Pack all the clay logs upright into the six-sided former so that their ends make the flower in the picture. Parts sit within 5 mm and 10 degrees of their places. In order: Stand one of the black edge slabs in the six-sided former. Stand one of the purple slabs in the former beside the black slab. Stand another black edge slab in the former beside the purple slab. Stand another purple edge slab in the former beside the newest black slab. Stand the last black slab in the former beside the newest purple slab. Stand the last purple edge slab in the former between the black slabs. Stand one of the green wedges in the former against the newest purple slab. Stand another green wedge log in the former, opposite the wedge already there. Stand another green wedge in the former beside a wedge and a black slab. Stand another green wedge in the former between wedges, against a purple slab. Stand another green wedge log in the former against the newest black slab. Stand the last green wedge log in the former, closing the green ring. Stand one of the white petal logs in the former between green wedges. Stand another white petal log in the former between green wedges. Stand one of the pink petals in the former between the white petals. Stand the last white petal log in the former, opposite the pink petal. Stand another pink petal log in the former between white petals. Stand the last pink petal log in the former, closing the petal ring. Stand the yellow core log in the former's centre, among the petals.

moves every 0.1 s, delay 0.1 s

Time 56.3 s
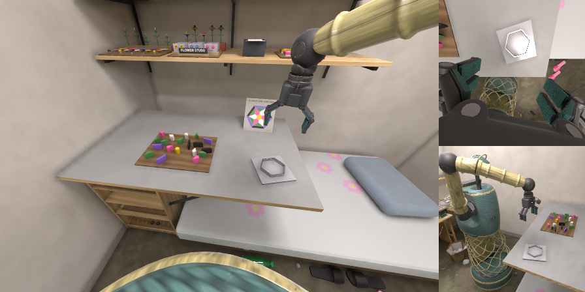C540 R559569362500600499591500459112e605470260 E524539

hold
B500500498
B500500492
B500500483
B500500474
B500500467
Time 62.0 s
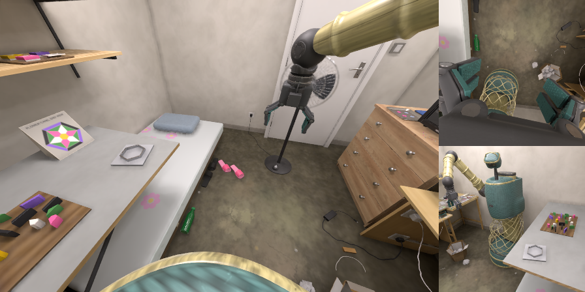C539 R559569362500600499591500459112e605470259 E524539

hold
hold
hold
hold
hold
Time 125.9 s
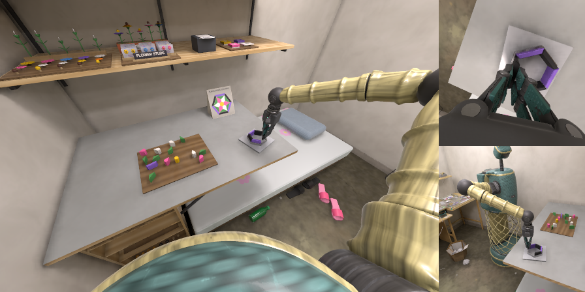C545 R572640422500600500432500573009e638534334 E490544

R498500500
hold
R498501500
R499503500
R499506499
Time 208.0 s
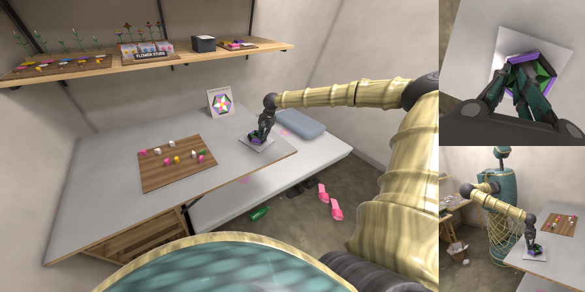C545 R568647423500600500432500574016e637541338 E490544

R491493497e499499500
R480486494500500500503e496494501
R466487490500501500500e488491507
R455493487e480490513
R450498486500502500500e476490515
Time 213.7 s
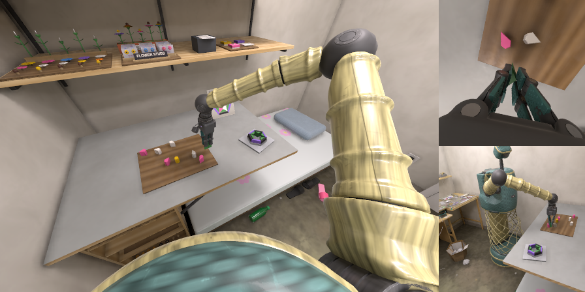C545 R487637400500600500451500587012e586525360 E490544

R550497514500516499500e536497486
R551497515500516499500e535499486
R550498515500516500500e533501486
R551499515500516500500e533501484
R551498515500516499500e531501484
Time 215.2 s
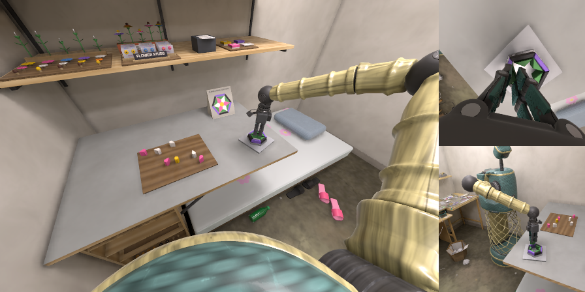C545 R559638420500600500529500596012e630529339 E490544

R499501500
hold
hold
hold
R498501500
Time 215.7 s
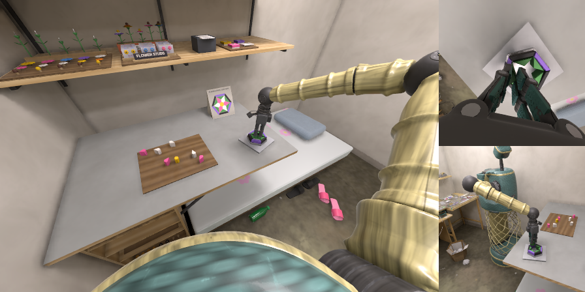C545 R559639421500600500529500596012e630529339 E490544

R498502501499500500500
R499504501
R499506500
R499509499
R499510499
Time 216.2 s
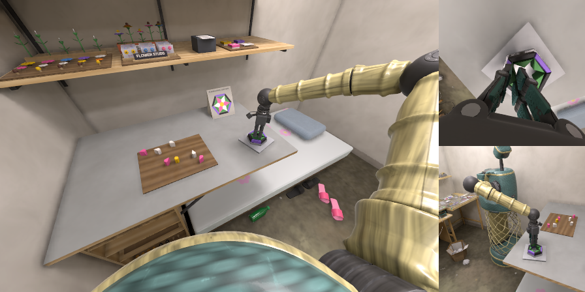C545 R559642421500600499529501596012e628530341 E490544

R500511499
R500511499
R500508499
R500504500e502506501
Re503506500
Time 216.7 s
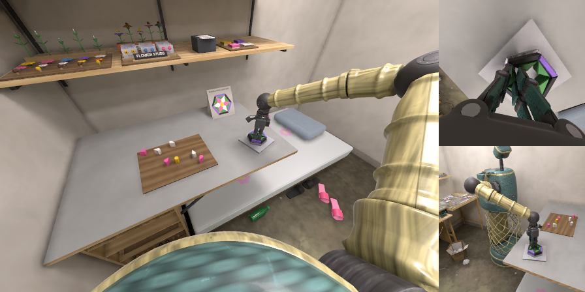C545 R559647421500600499529501596012e628533342 E490544

R501500500
hold
hold
R499501500500501500500
hold
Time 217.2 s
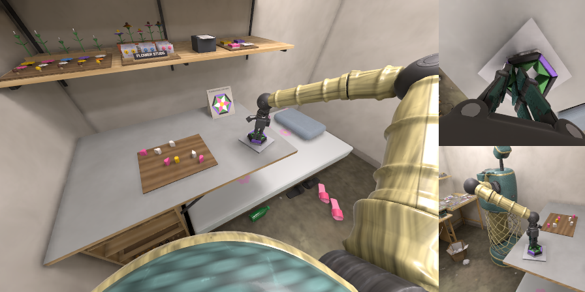C545 R559647421500600499529501596012e629533341 E490544

R500500500500500500510
R500500500500500500504
hold
hold
hold
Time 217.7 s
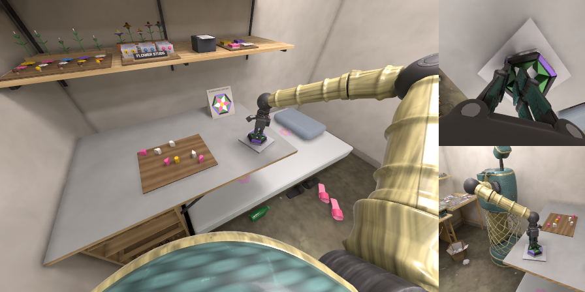C545 R559646421500600499530501595016e629533341 E490544

hold
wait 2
R490493499
R478486499501500500516
R463487499501499500500
R451494497e470492517
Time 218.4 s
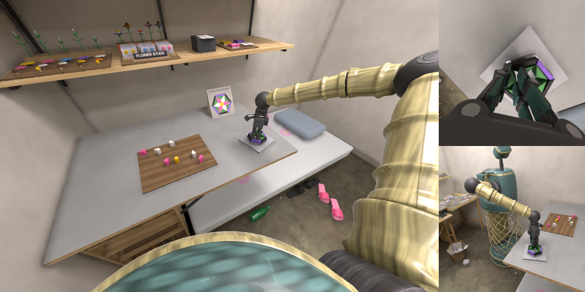C545 R553643421500600500530500596022e623530344 E490544

R446499498e465494520
R446500498e464495519
R447499498e463496518
R447499497500499500500e463498517
R445499497e461498516
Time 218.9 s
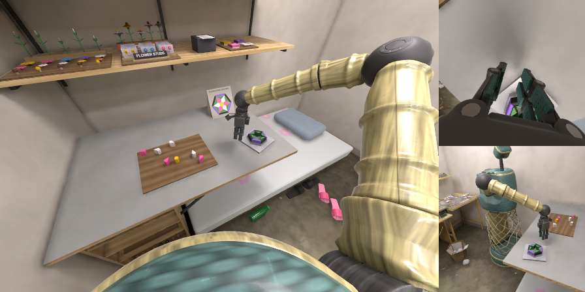C545 R525642420500600500529500596032e603527354 E490544

R445499498e460498515
R446499498e460500514
R447499497500499501500e461501512
R447499497e460501511
R447499497e459502510
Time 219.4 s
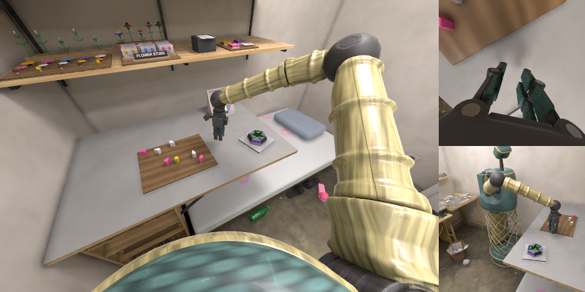C545 R498642419500600500528500596032e585527360 E490544

R447500497e459504509
R447500498e458506508
R447499498e458505506
R447499497501499500500e457506505
R448499497e458508504
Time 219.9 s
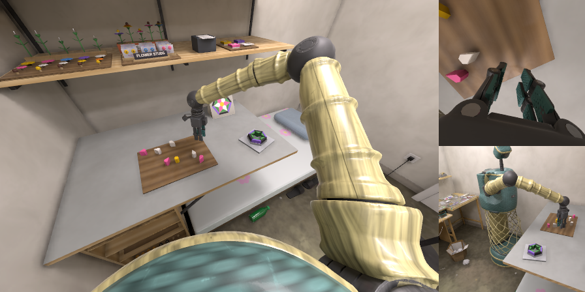C545 R466642417500600499527500596032e557530366 E490544

R447499498
R448500498500500501500
R448499497e457511499
R452501497e461514499
R458502498501499500500e465513498
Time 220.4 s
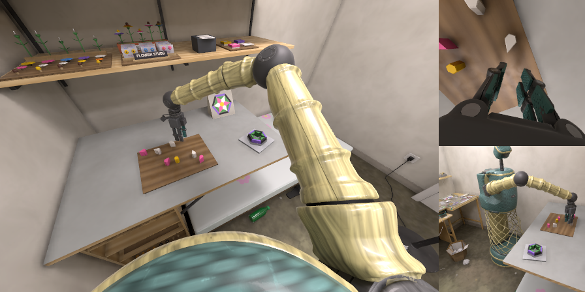C545 R441641416500600499527500596032e537534366 E490544

R470504499
R483507499
R493506500500500501500
R498503500
hold
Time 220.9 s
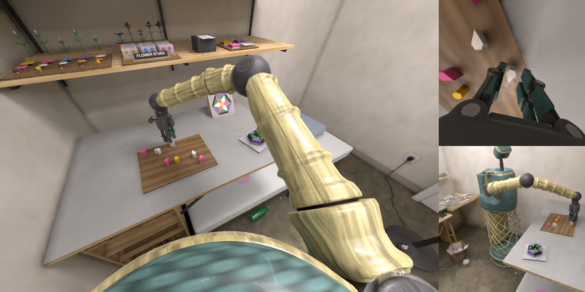C545 R426644416500600500526500597032e524540365 E490544

hold
hold
hold
R501500500
R501500500
R502500500
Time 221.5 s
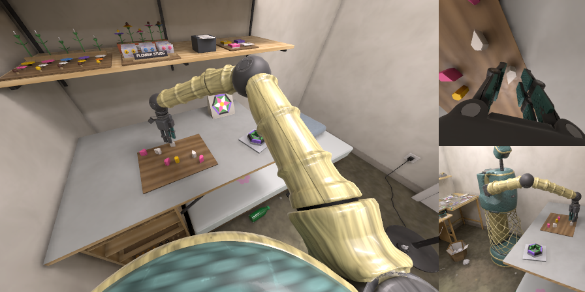C545 R426644416500600500526500597032e525540366 E490544

hold
hold
hold
R500505499500501500500
R501509499
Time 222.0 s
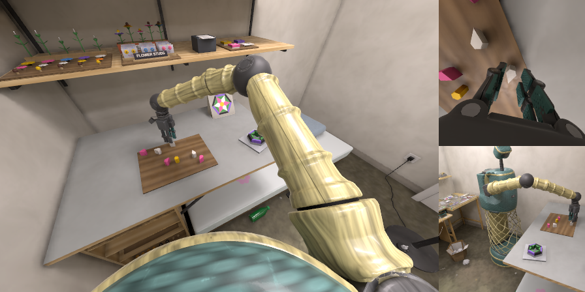C545 R427645416500600500526500597032e525540366 E490544

R500511500500501500500
R500509500
R500506499
R499502499
hold
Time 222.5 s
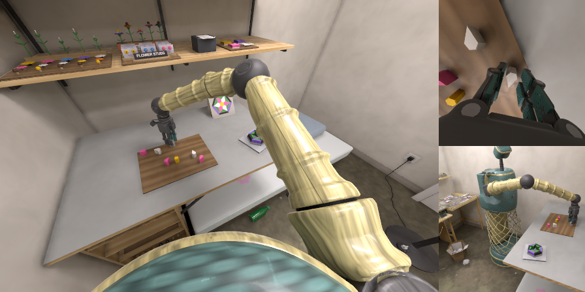C545 R427649416500600500527500596032e524542366 E490544

hold
R500500500500500500482
hold
hold
hold
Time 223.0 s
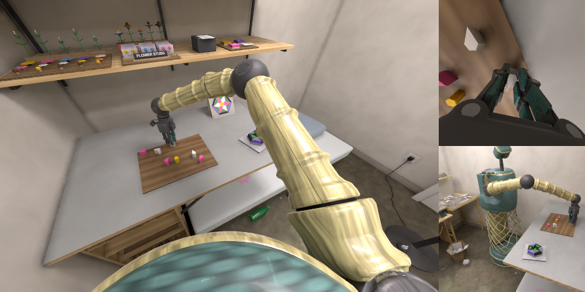C545 R427649416500600500527500596019e524542366 E490544

hold
R500500500500500500494
R501500500
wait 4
R499500500
hold
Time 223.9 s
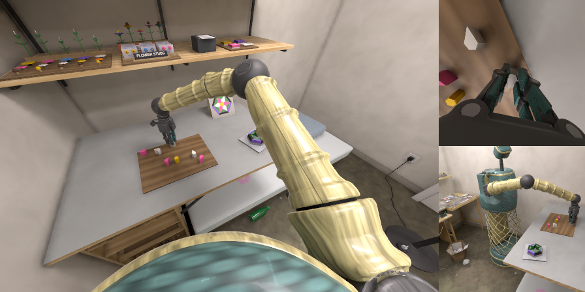C545 R427649416500600500527500596018e524542366 E490544

hold
hold
R499490499
R499479499
R499472500e505487497
R500472500e505489498
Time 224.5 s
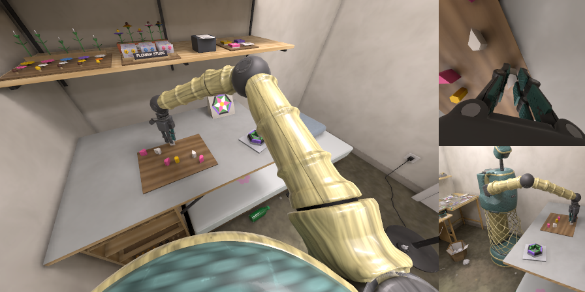C545 R427645416500600500527500596018e525539365 E490544

R500483501
hold
R501500500
hold
R503499500
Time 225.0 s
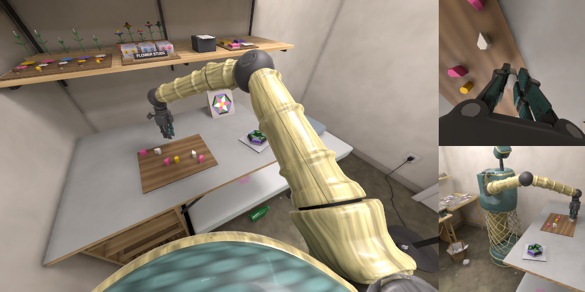C545 R427637416500600500527500596018e526536365 E490544

R516499501
R531499503
R544498504e539490503
R552498504500500500500e546490503
R554499504e546490501
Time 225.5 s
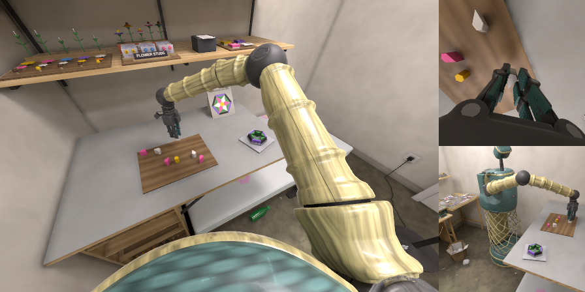C545 R439637417500600500527500596018e537532365 E490544

R554499505e545491499
R555499505e545492497
R554498505e544493496
R555498505e545494494
R556499505500501499500e544495493
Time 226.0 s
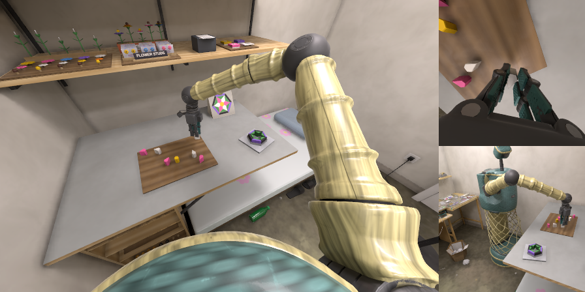C545 R472636420499600500527500596018e567527364 E490544

R555499505e543496492
R554498505e542496490
R554498505e542499489
R554498505e541500488
R554498504e540500487
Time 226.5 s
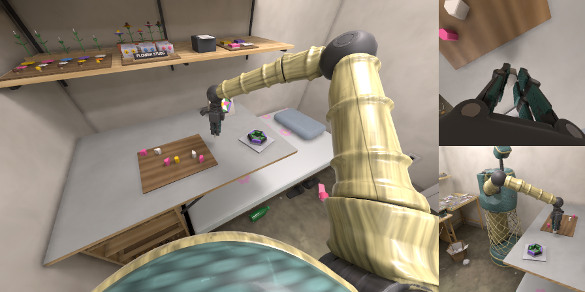C545 R499636422500600501528500596018e587526359 E490544

R554499504e539501486
R555499505e538502485
R554498505e538504484
R553498505e535504484
R555499504500501499500e536505482
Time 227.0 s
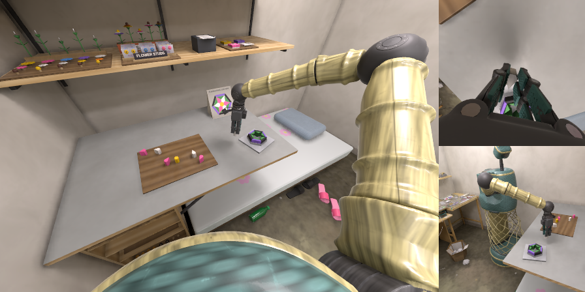C545 R532635425499600500528500596018e613527349 E490544

R554498504e534506482
R553499504e532506482
R549500504e527506484
R542502504e522506486
R529506503e514507492
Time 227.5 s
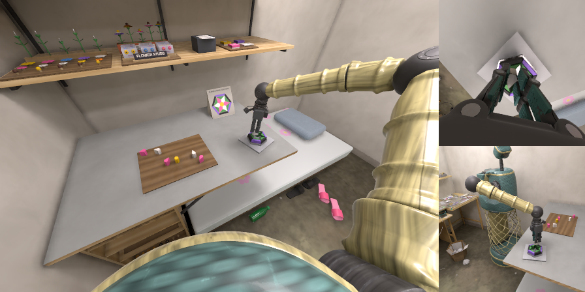C545 R560636427499600500529500596018e629531340 E490544

R515509501
R505507500
R500503500
hold
R499500499
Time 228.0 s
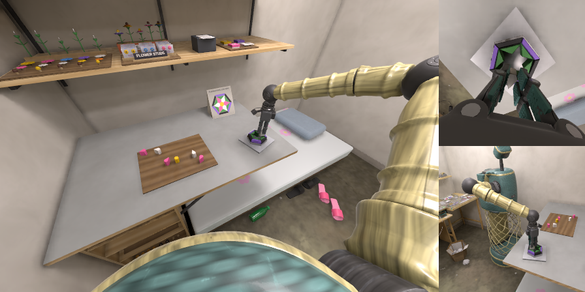C545 R566639428500600500529500596018e631533339 E490544

hold
R498500500
hold
hold
R499500499
R499502499
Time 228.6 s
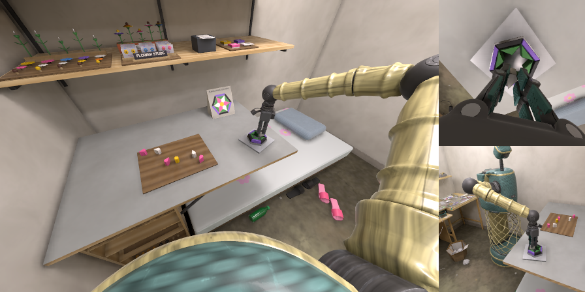C545 R566639428500600500529500596018e631533340 E490544

R499504500
R499506500
R500508500500500501500
R500509499
R500510499
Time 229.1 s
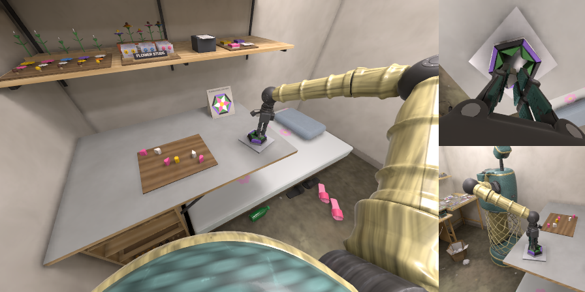C545 R566642428499600500529500596018e631534341 E490544

R501510499
R502507499
R502502499
R502500499
hold
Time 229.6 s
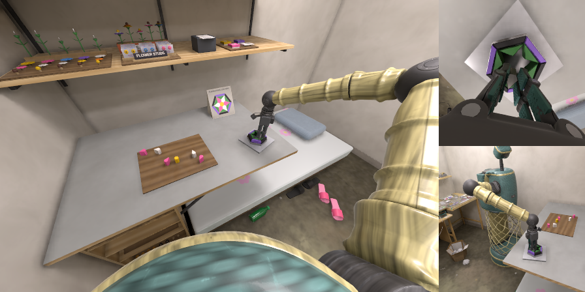C545 R566646427499600500529500596018e631535341 E490544

R500500500
R500501500
hold
hold
R499500500500500500510
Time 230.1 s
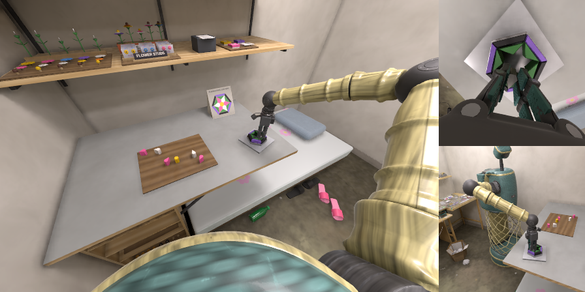C545 R567646427499600500529500596018e631535341 E490544

R499500500500500500504
hold
hold
hold
hold
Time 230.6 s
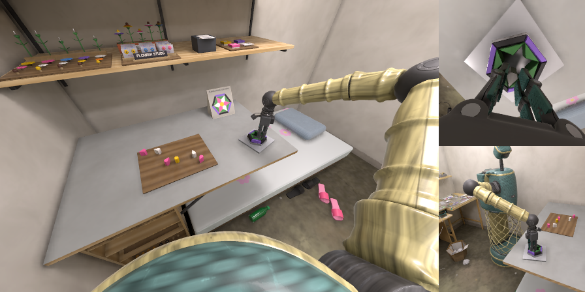C545 R567646427499600500529500596023e631535341 E490544

R489493498e497497501
R477486495500499499509e492493503
R462488493500497499500e483491509
R452494491500497500500e476491514
R446498491500497500500e471491516
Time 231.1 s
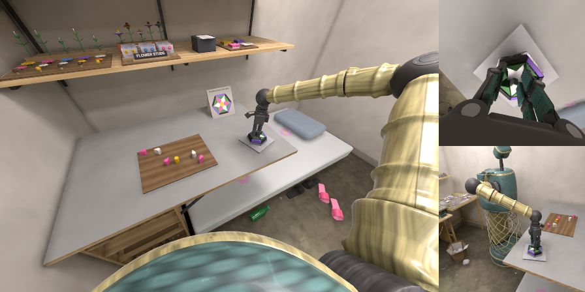C545 R552642425500600500526500597032e624532345 E490544

R446500490500496500500e469493517
R447500490500496500500e469495516
R447499490500497501500e468495515
R446499490500497501500e466495515
R446499490500496500500e465496515
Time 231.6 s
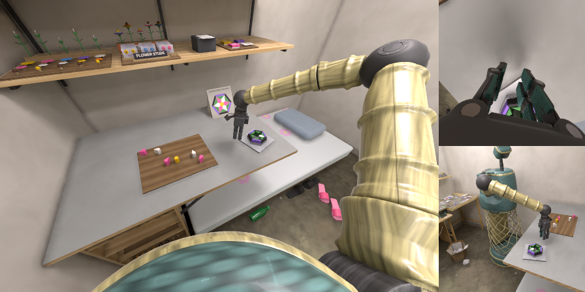C545 R526642420500600500520500598032e610529352 E490544

R446499490500496500500e464497514
R447500490500497501500e463498513
R447499490500497501500e463499512
R447499490500497500500e462501512
R447499490500496500500
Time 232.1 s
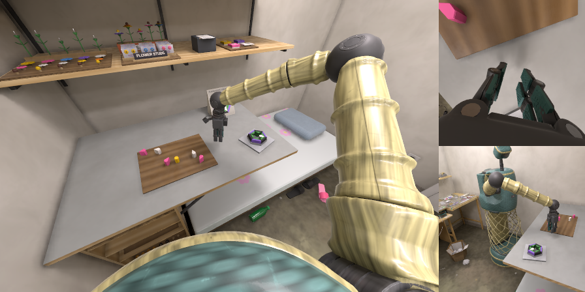C545 R494642414500600500513500599032e585527361 E490544

R448500490500496501500
R447499490500497501500e461502508
R448499490500497500500e460504507
R447500490500496500500e459505506
R448500490501497501500e460505504
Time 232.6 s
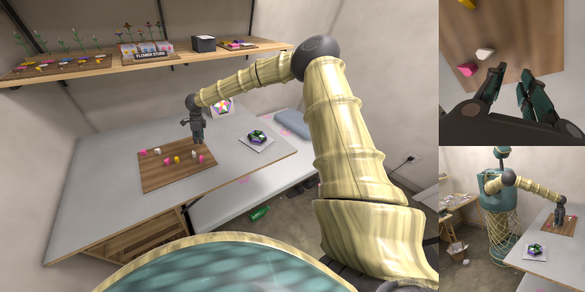C545 R466642409501600499506501600032e562529365 E490544

R447499490501497501500e458505503
R447499490500496500500e457507502
R447500490500496500500e456509501
R448500490500497501500e458509499
R448499490500497501500e457509497
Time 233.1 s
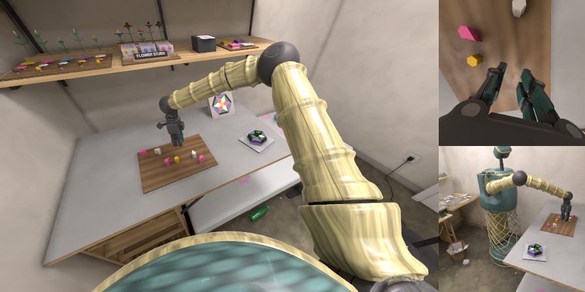C545 R440642404500600500500500600032e543532366 E490544

R449499490501497501500e457510496
R452501491501497500500e460511495
R460502493501497500500e466511495
R471505494
R483507496500499501500
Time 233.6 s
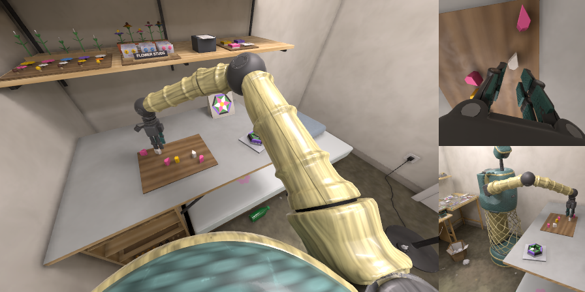C545 R415642400501600500495500600032e520538364 E490544

R493505499
R498503500
hold
R500501499
hold
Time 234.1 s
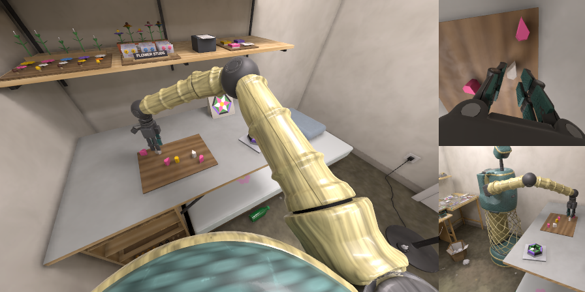C545 R412644399500600500494500600032e516540363 E490544

R501500500
hold
hold
R500504500
R501509500
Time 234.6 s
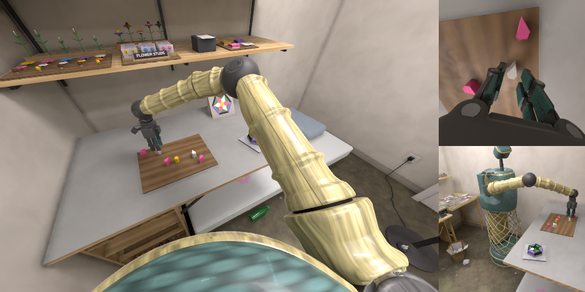C545 R412644399500600500495500600032e516540363 E490544

R500511500
R500509500
R500505500
R500502500
hold
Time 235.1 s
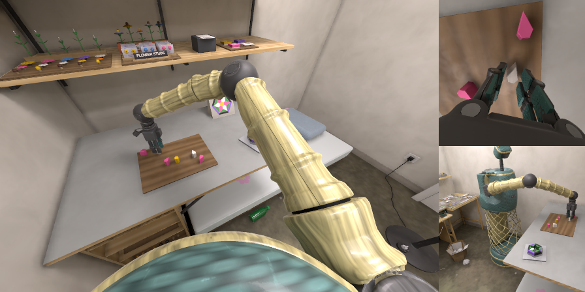C545 R412649399500600500494500600032e515542364 E490544

R500500500500500500483
hold
R499500500
hold
hold
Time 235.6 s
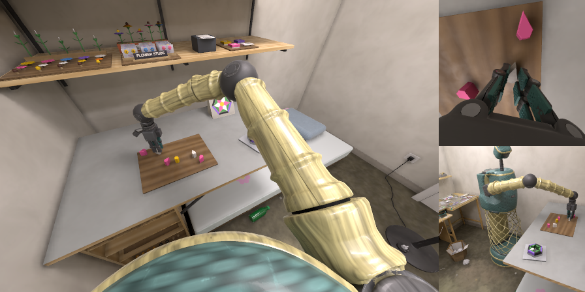C545 R412649399500600500494500600019e515543364 E490544

R500500500500500500494
hold
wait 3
R502500500
hold
hold
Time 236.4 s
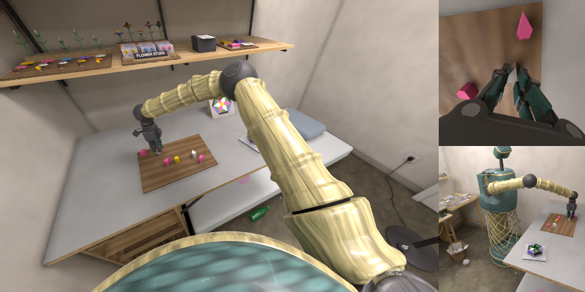C545 R412649399500600500494500600019e516542364 E490544

hold
R500489500
R500479500e504490499
R500472500e505487498
R500473499e504487497
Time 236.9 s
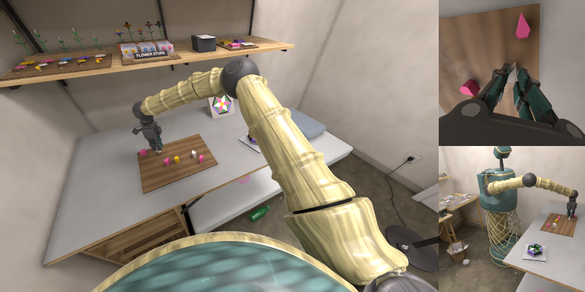C545 R412645400500600500494500600019e517540363 E490544

R499483500e502492498
Re500498499
hold
hold
R501499500
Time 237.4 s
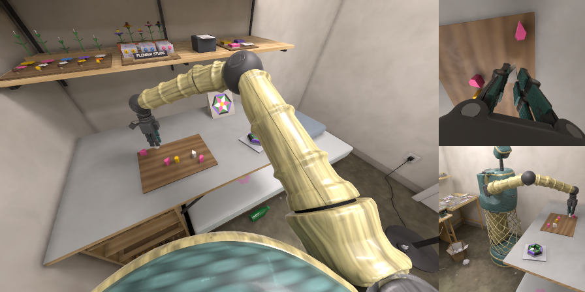C545 R412637400500600500494500600019e518536362 E490544

hold
R508500501500499500500
R523500504500497500500
R537498507500495500500e534493507
R547497508500493500500e543493508
